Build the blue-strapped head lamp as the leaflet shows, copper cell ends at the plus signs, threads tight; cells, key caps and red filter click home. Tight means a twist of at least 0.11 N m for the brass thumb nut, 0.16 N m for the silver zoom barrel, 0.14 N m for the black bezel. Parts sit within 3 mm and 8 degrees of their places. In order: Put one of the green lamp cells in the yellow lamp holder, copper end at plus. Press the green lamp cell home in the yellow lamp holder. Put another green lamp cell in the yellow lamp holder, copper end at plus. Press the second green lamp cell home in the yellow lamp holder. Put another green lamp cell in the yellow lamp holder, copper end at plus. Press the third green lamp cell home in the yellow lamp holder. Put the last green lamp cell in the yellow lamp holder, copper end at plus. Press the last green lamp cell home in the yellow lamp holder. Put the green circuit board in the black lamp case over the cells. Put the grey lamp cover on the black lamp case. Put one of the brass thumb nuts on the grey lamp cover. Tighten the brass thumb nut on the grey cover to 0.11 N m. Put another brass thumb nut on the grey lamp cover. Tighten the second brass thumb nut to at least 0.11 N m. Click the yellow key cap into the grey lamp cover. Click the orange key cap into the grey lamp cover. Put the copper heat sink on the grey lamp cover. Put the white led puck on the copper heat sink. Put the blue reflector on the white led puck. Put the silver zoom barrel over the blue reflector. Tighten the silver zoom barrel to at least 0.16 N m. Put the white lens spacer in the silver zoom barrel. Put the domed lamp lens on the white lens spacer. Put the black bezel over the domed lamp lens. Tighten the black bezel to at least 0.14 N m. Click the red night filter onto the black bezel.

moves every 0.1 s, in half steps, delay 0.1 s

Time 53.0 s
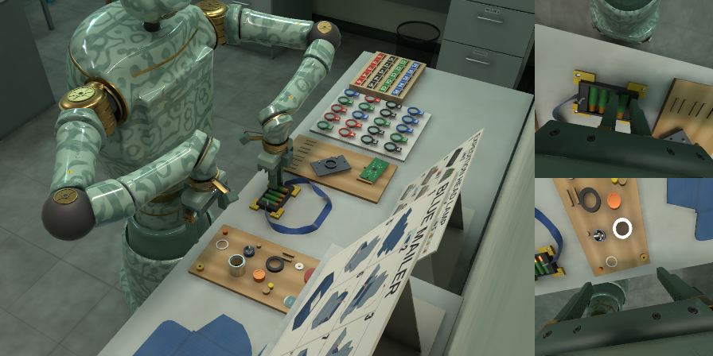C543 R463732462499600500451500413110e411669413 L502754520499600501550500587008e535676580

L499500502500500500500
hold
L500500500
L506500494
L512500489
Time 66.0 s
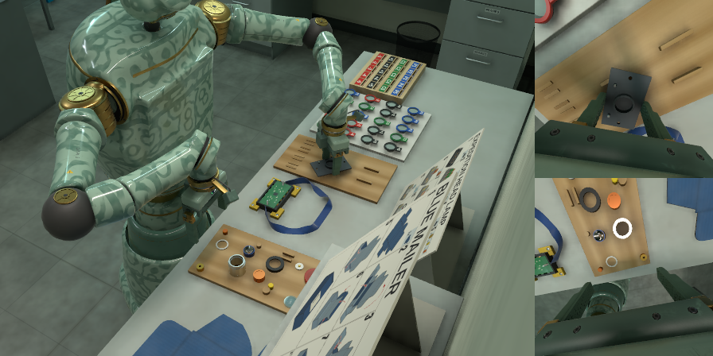C543 R463732462499600500451499413110e411669413 L541757540499600501532501405061e533689611

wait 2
L499494502
L494488498500498500500
L476476484500488500500
L454464467500476500500
L430464451500464500500
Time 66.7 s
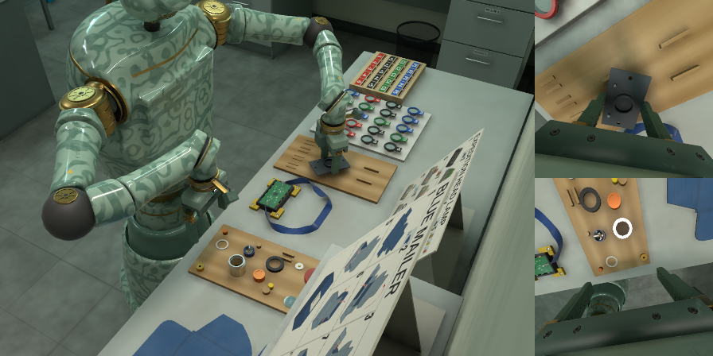C543 R463732462499600500451499413110e411669413 L538753538499600500538501408061e535687608

L412474439499456502500
L406482433499452502500
L404490432500450500500
L405498434500452500500
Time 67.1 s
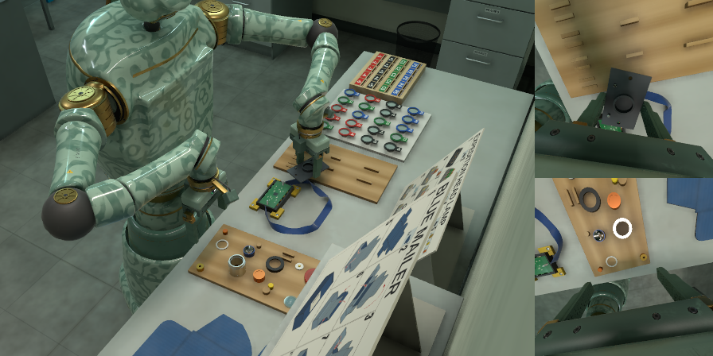C543 R463732462499600500451499413110e411669413 L519748524499600501567501426061e536683591

L412504441499456502500
L436514457499466502500
L460520473497478501500
L483514488
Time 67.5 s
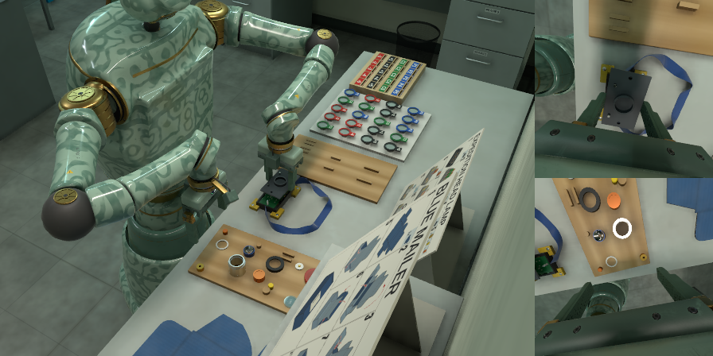C543 R463732462499600500451499413110e411669413 L502750513499600501585501448061e534683576

L497504497500498500500
hold
hold
hold
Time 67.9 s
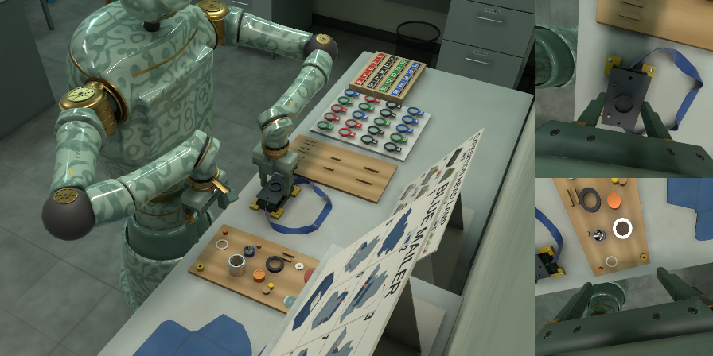C543 R463732462499600500451500413110e411669413 L501752512499600501587501450061e534684575

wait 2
L497500501
L497504501
L499506502
L499508502
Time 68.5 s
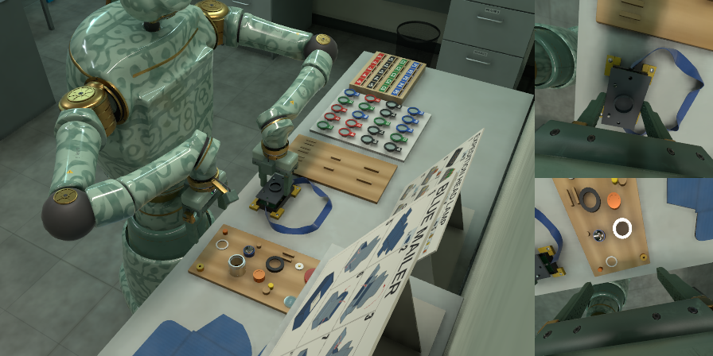C543 R463732462499600500451500413110e411669413 L501752512499600501587501450061e533684575

L500512500
L500514500
L500514500
L500512500
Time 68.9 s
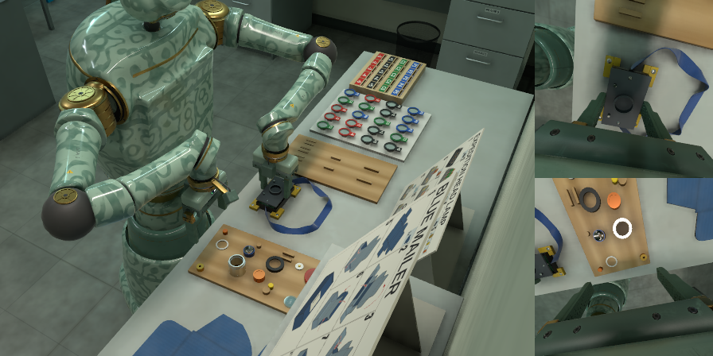C543 R463732462499600500451500413110e411669413 L501755512499600501587501450061e533686576

hold
L499502502
hold
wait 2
L500500500500500500510
